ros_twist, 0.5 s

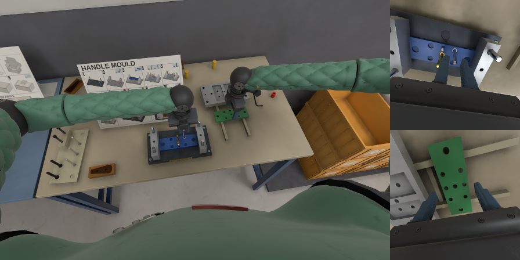R 633 -270 910, 1 0 -100, -100 -4 -1, 74. L 537 -29 952, 1 0 -100, 0 -100 0, 22. Base. Head -9 60. Camera 131 -14 1655, 49 -8 -87, -15 -99 0

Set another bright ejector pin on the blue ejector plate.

right_twist: {linear: {x: 0.000, y: 0.001, z: 0.000}, angular: {x: 0.00, y: 0.00, z: 0.00}}
right_gripper: {position: 0.074}
left_twist: {linear: {x: -0.015, y: 0.158, z: 0.099}, angular: {x: 0.00, y: 0.01, z: 0.00}}
left_gripper: {position: 0.026}
cmd_vel: {linear: {x: 0.000, y: 0.000}, angular: {z: 0.002}}
head: {pan: 0.00, tilt: 0.00}
